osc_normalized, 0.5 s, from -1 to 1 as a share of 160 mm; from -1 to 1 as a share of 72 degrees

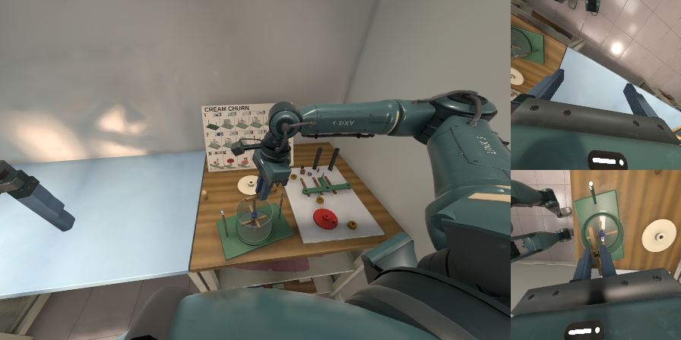R 383 -180 1056, 1 21 -98, 100 -6 0, 17. L 338 214 1201, 0 0 -100, 0 100 0, 110. Base. Camera 106 -35 1411, 69 -31 -66, -42 -91 0

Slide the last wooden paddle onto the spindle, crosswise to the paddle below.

[0.112, 0.099, -0.044, 0.002, 0.039, 0.014, 1.00, 0.000, 0.000, 0.000, 0.000, 0.000, 0.000, -1.00, 0.000, 0.000, 0.000]
